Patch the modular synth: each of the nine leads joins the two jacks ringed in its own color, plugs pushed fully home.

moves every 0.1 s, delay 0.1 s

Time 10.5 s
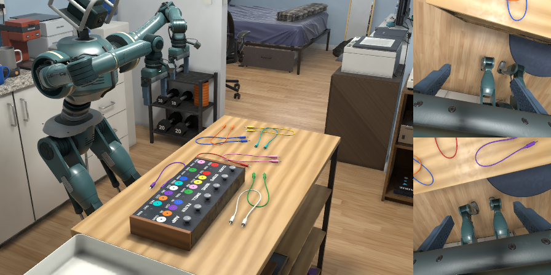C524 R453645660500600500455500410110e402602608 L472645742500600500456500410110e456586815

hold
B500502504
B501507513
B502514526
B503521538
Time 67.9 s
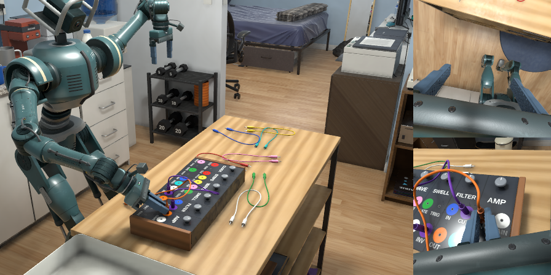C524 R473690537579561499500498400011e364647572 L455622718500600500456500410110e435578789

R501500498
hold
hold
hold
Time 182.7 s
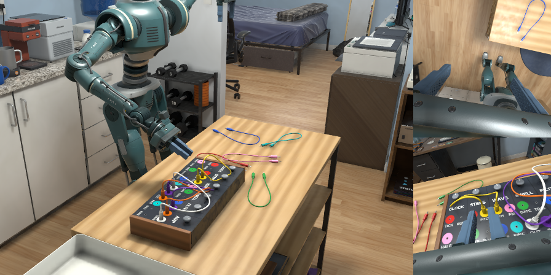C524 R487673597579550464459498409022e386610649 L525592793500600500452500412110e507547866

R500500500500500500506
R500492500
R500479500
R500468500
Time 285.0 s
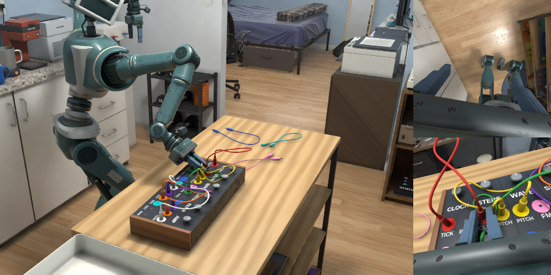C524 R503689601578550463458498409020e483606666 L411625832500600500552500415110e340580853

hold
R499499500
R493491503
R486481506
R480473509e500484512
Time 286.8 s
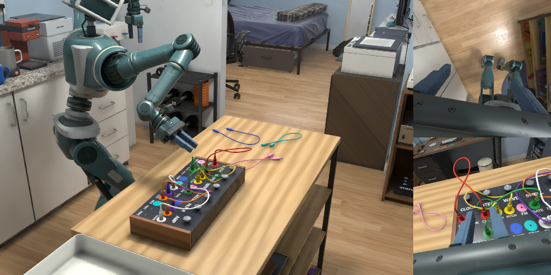C524 R491668606578550463458498409028e483596676 L411625832500600500552500415110e340580853

R500466500
R500474500
R501486500
hold
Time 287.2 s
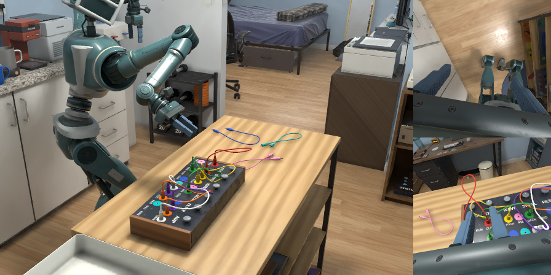C524 R491654606578550463458498409028e482590683 L411625832500600500552500415110e340580853

hold
hold
B501500501
B507498510
R500500500 B518494526
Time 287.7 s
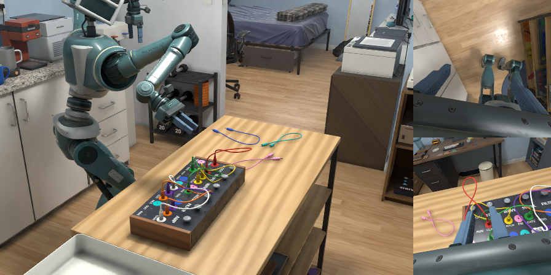C524 R492653606578550463458498409028e482589684 L411625832500600500552500415110e340580853

B530489544
B539486557
B543486562
B543487563
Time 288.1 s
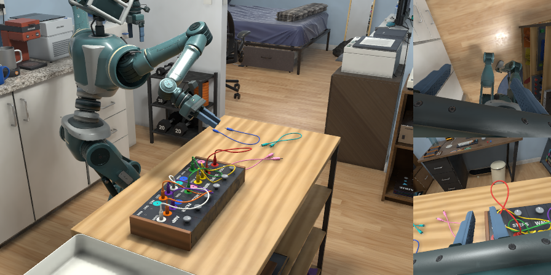C524 R517653623582550472469498405028e498589699 L411625838500600500561500421110e338580851

B538488555
B528490542
B516494525
hold
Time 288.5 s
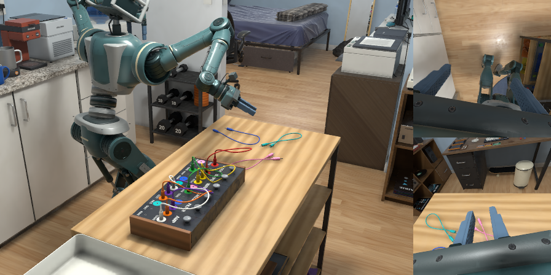C524 R550653653585550485484498401028e519589725 L411625848500600500573500432110e336580848

hold
hold
hold
hold
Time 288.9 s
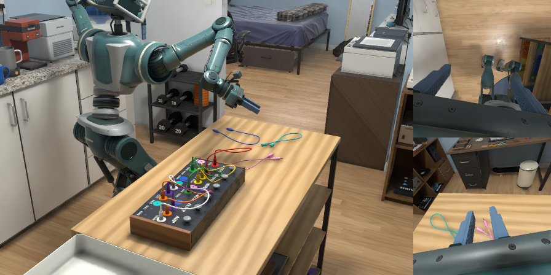C524 R552653655586550487486498401028e520589727 L410625848500600500574500433110e336580848

hold
hold
R500504498501507505500
R500509497503515510500
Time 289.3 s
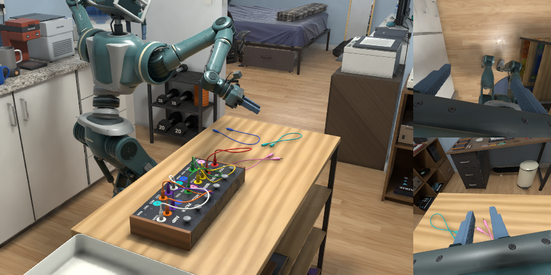C524 R552653655585550486485498401028e520589727 L410625848500600500574500433110e336580848

R500512497504521513500
R500515496506525515500
R499516496508527516500e487490523
R498515497510527516500e487483510
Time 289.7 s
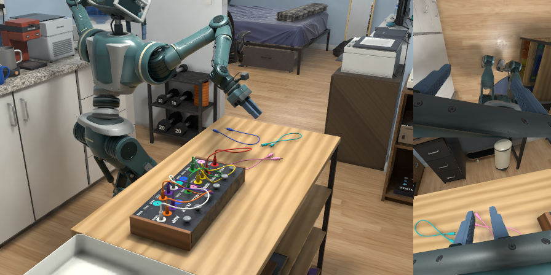C524 R552659653566567466455499411028e517590739 L410625848500600500574500433110e336580848

R498513498511526514500
R499512498510524512500
R499512499511524511500e503504497
R499512500513525510500e512521500
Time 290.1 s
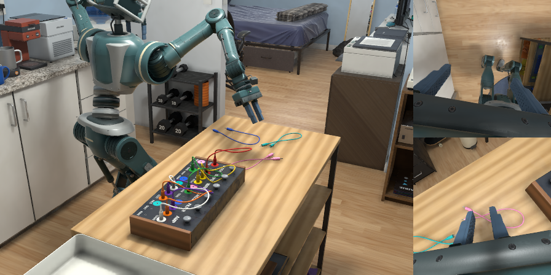C524 R552664652537583458426499433028e513583740 L410625848500600500574500433110e336580848

R498513500514526509500
R498514501515527508500
R498514502517528507500
R500513503518528505500
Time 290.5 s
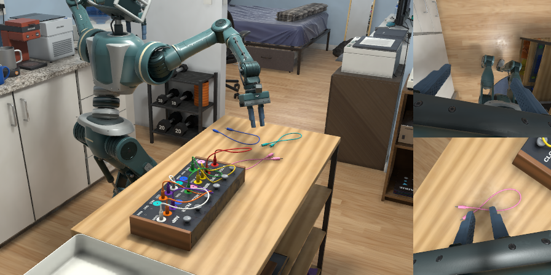C524 R552669653511594467407499464028e519593739 L410625848500600500574500433110e336580848

R501512503518528503500
R503512504518528501500
R504512504518528500500e506502466
R505512504518527498500
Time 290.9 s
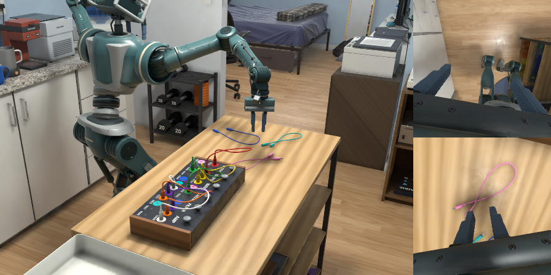C524 R552675654499600491400499505028e524599728 L410625848500600500574500433110e336580848

R506511504518527496500
R507510504517527494500
R508510503516527492500
R508510502515527490500
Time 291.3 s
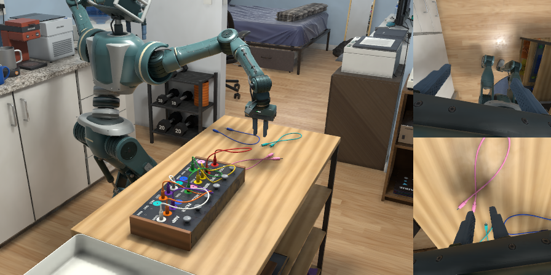C524 R555679656507598516410499543028e525600714 L410625848500600500574500433110e336580848

R508510501515527489500e495493477
R509509500514527488500e494491479
R509509500512528487500
R510509499510527486500
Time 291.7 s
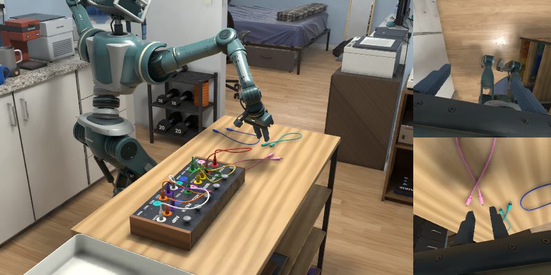C524 R559684656532590529434499575028e524597704 L410625848500600500574500433110e336580848

R509509498509526485500
R509508497507526485500
R507507497505523486500
R506505497503518489500
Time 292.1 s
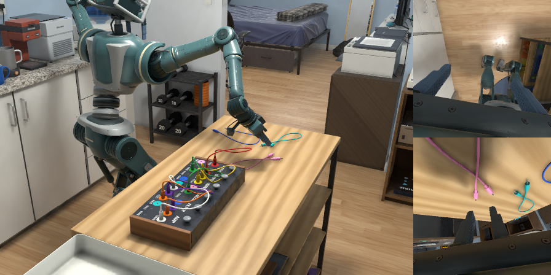C524 R563687655560577521467500595028e522595699 L410625848500600500574500433110e336580848

R503503497502511493500
hold
R500500500500501499500
hold
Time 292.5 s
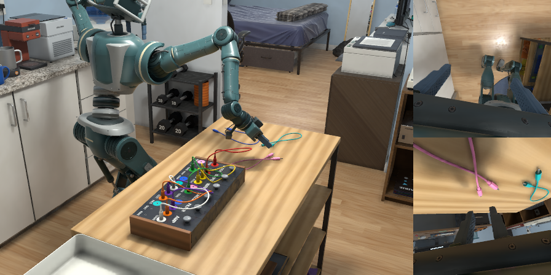C524 R564689655569571514481499598028e521594697 L410625848500600500574500433110e336580848

hold
R507511501500501500500
R514522502499503500500
R516528502
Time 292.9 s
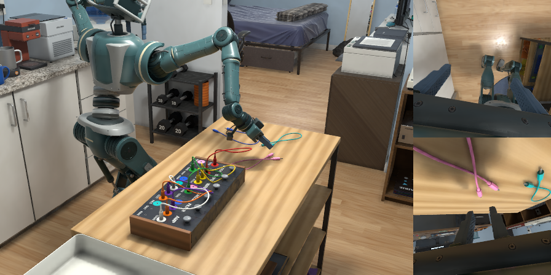C524 R566691655570570513482500598028e521594697 L410625848500600500574500433110e336580848

R514527503500502500500
R510523502
R506519501
R503514501
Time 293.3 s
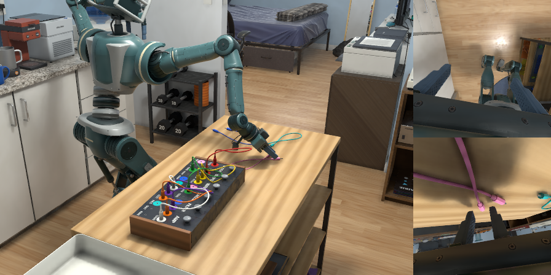C524 R571702656570571511484500599028e522601692 L410625848500600500574500433110e336580848

R502510500
hold
hold
R501503500500500501473
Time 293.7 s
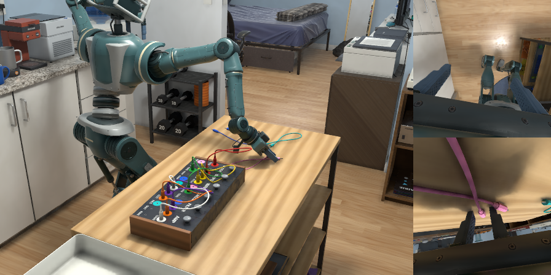C524 R571705656570570511484500599027e522603690 L410625848500600500574500433110e336580848

hold
hold
hold
hold
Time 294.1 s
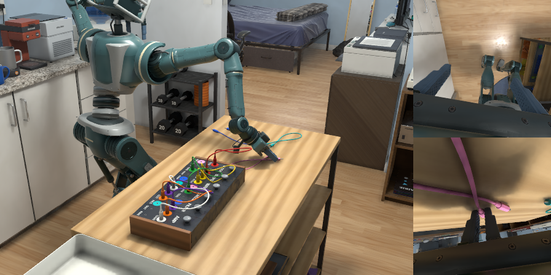C524 R571705655570571510485501599011e522603690 L410625848500600500574500433110e336580848

hold
hold
hold
R500491501
R499479500500499501500
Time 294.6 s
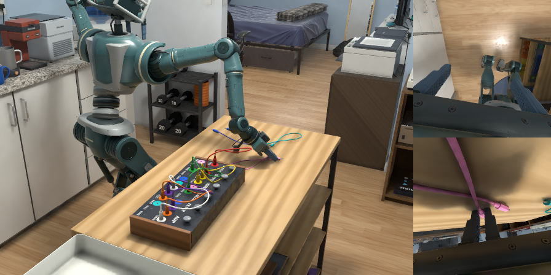C524 R571705656570571510485501599011e522603690 L410625848500600500574500433110e336580848

R496470498498495502500
R490471496498491505500
R482474494498484509500
R475478491496478512500
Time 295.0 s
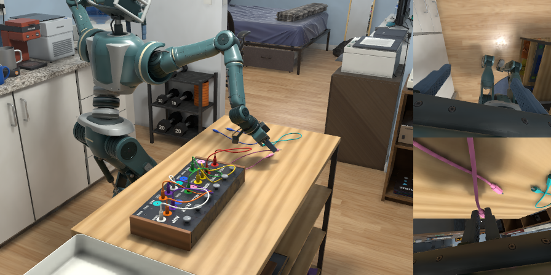C524 R569693655565575515475502597011e522598696 L410625848500600500574500433110e336580848

R470482488494475514500
R467484487492473515500e501502501
R466486486491473515500
R467488485489473513500
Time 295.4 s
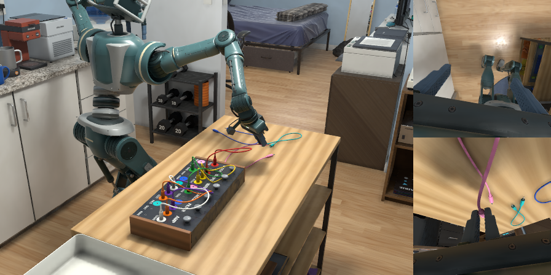C524 R556685649539588527441502581011e523597698 L410625848500600500574500433110e336580848

R467489484488472512500
R467488484486472511500
R468487483485473509500
R469487482485473508500
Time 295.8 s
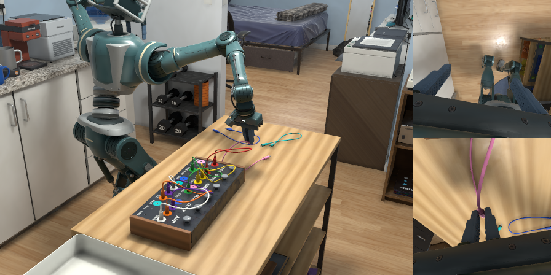C524 R541680643514597520414502551011e524599701 L410625848500600500574500433110e336580848

R470487481484472507500e501496513
R470487481483473505500
R470486481483472502500
R472486481483472501500
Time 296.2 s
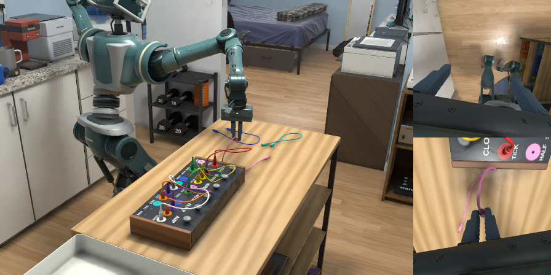C524 R529674634501600499401501512011e524598707 L410625848500600500574500433110e336580848

R473487480482472499500
R474488480482472498500
R474491481483472496500
R475494481483472494500
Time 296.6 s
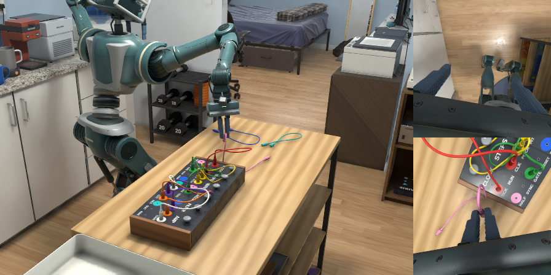C524 R517668626509596475404501471011e523593711 L410625848500600500574500433110e336580848

R476496482484472492500
R476497483485472491500
R476498484485472490500
R478499484486473489500
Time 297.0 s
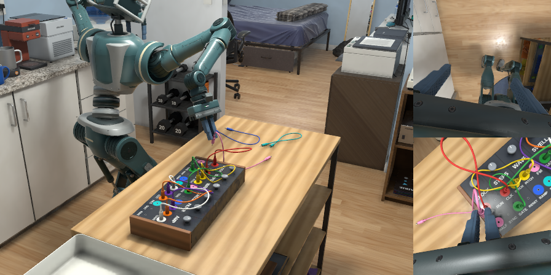C524 R507667619533587463423502436011e518586702 L410625848500600500574500433110e336580848

R479500487487474488500
R482504492490477489500
R486511501493482491500e490522461
R491518509496488494500
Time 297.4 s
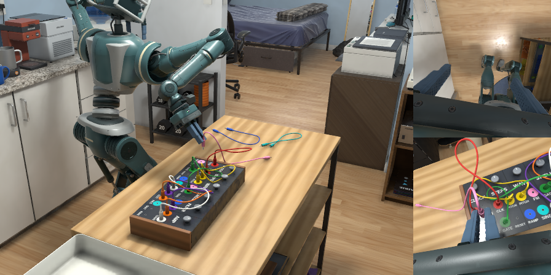C524 R498668615559574467451500413011e515593682 L410625848500600500574500433110e336580848

R496524515498494497500
R499526517
R499523516e503511498
R499517512e503510499
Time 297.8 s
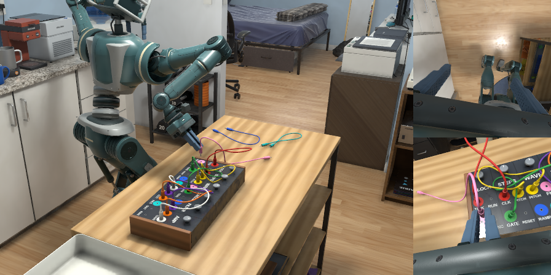C524 R496678621564570470458500409011e513599674 L410625848500600500574500433110e336580848

R500508506e502505500
hold
hold
hold
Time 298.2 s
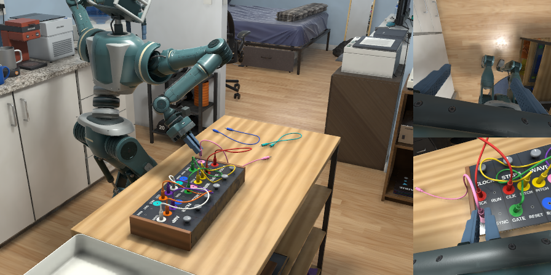C524 R496681623564571470458500409011e514601674 L410625848500600500574500433110e336580848

R501504504
R502508508
R502507505
R502503498
R502502493
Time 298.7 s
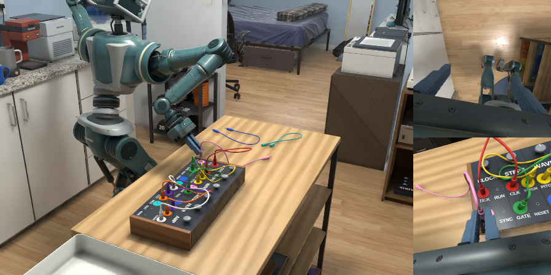C524 R497683625564571470458499409011e514601674 L410625848500600500574500433110e336580848

R502501490
R501500489
R500500490
R499499496
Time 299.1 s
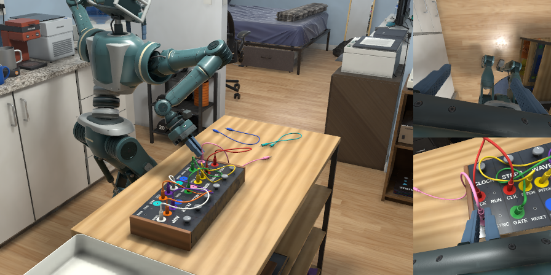C524 R498684621564571470458500409011e513603673 L410625848500600500574500433110e336580848

R499498502
R499497507
R498498508
R499499506
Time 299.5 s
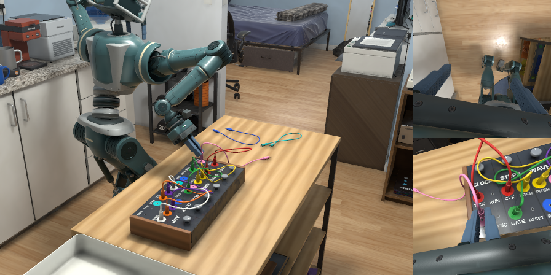C524 R497683621564571470458500409011e513602673 L410625848500600500574500433110e336580848

R500500502
hold
hold
hold
R500500500499500501500
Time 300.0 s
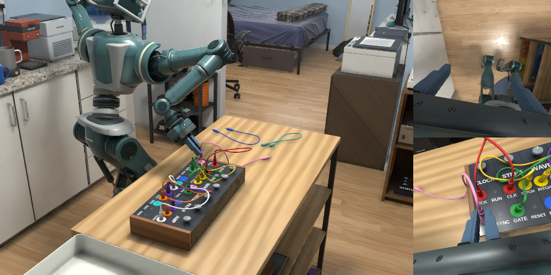C524 R497683623564571470458500409011e514602674 L410625848500600500574500433110e336580848

R500501500
R500503500
R500505500
R500506500
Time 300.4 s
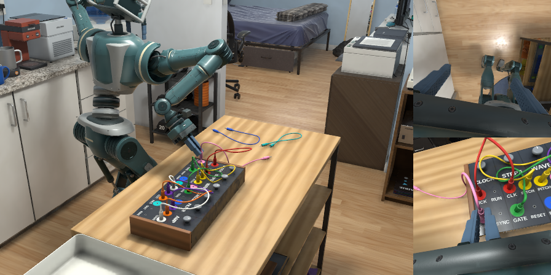C524 R497684623564571469458498409011e514602674 L410625848500600500574500433110e336580848

R500506500
R500506500
R499508500501500501500
R499509500
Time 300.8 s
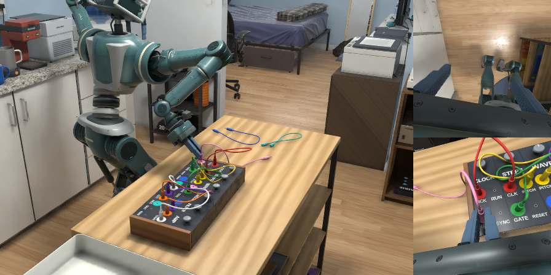C524 R497685623564570469458498409011e513603673 L410625848500600500574500433110e336580848

R499509500501500502500
R499511500
R499513500502501503500
R499515500
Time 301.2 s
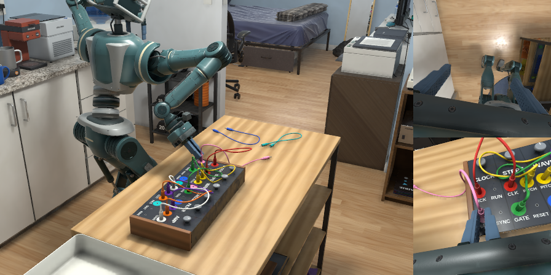C524 R497687623564570470459498409011e513604672 L410625848500600500574500433110e336580848

R499514501
R499516501502500504500
R499517500
R499517500
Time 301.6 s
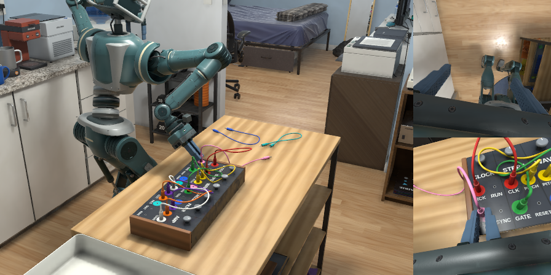C524 R497689623564571470459498409011e513605672 L410625848500600500574500433110e336580848

R499518500503501504500
R499518500503501505500
R501502499500500500500
hold
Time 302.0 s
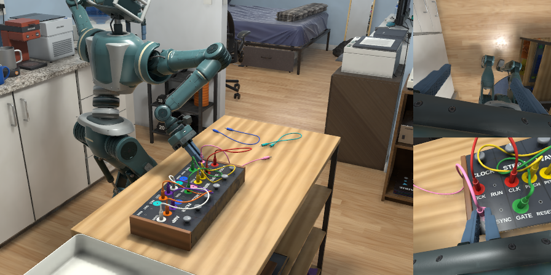C524 R497690623563571470459498409011e513605671 L410625849500600500574500433110e336580848

hold
hold
hold
hold
R501501499
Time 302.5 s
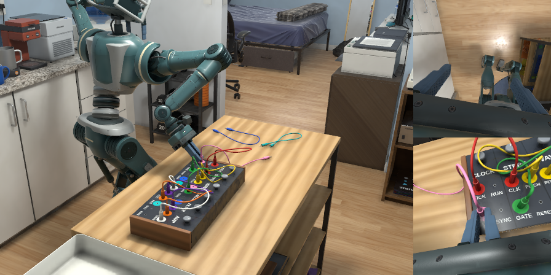C524 R497690623564571470459499409011e513606671 L410625848500600500574500433110e336580848

R500500499500501499511
hold
hold
hold
R500499503
